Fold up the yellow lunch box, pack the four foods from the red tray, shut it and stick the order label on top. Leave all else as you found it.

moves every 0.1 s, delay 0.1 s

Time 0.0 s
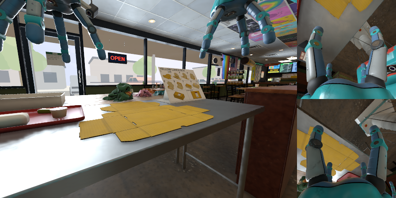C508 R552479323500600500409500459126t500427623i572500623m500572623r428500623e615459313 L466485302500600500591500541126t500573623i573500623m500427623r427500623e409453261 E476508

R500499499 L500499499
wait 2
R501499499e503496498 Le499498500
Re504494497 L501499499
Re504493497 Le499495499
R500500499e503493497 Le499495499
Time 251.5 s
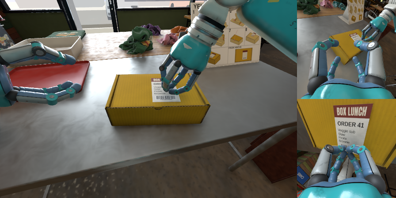C542 R520541313462593499568527432005t500491621i506500619m500509620r494500619e594521275 L465528301567531568551414489052t500533623i533500623m500467624r467500624e364482250 E500542

R516483502t500502499i498500499m500496498r501500499e515489504
R521487502501501500500t500495502i509500503m500506502r491500503e522488502
R522489503502501500500t500493503i513500504m500510504r487500505
R522489503502501499500t500491502i514500503m500511503r485500504
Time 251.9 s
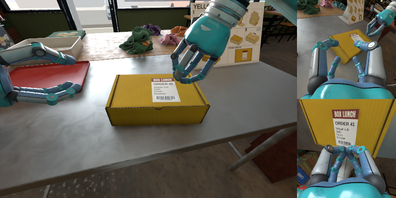C542 R527537314463593502567528432012t500487622i511500621m500513621r489500621e601517276 L465528301567531568551414489052t500533623i533500623m500467624r467500624e364482250 E500542

R522489503502501499500i510500502r490500502
R522490502502500500500t500493500i508500501m500507501r492500501
R523490502502500500500
R523490503502501499500t500494500i505500500m500505500r495500500e520490496
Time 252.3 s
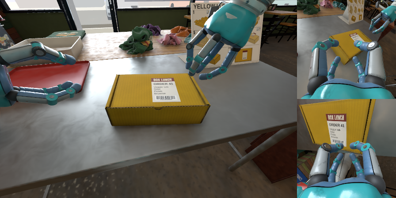C542 R537532316464593505567530432030t500479623i522500623m500522623r478500623e608514274 L465528301567531568551414489052t500533623i533500623m500467624r467500624e364482250 E500542

R522489503502501499500
R522489503502501499500t500495500i505500500m500505500r495500500
R522490503502501500500t500496500r497500500
R523490503502501500500t500495500i505500500m500505500r495500500
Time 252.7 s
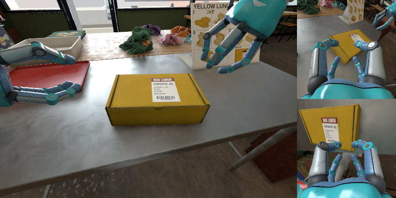C542 R547528317465593509566531432040t500474623i526500623m500527623r473500623e616510272 L465528301567531568551414489052t500533623i533500623m500467624r467500624e364482250 E500542

R523489503502500499500t500496500i504500500m500504500
R522489503502500499500t500494500i506500500m500506500r494500500
R522490502502501500500t500496500
R518492502502501500500i503500500m500503500
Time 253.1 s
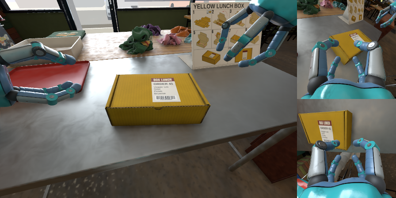C542 R557524319465593512566533432051t500468623i532500623m500532623r468500623e623507269 L465528301567531568551414489052t500533623i533500623m500467624r467500624e364482250 E500542

R510494501
hold
hold
hold
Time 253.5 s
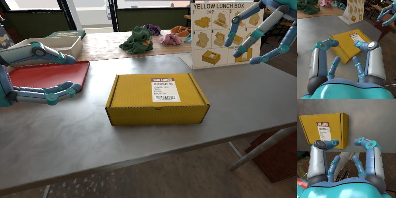C542 R560523319465593513566534432053t500467623i533500623m500533623r467500623e624506268 L465528301567531568551414489052t500533623i533500623m500467624r467500624e364482250 E500542

R500499499
hold
hold
hold
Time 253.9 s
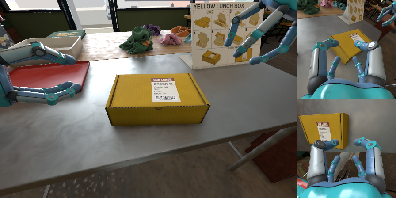C542 R559523319465593513566534432053t500467623i533500623m500533623r467500623e624506268 L465528301567531568551414489052t500533623i533500623m500467624r467500624e364482250 E500542

hold
hold
hold
hold
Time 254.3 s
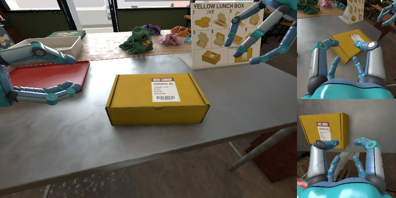C542 R559523319465593513566534432053t500467623i533500623m500533623r467500623e624506268 L465528301567531568551414489052t500533623i533500623m500467624r467500624e364482250 E500542

done
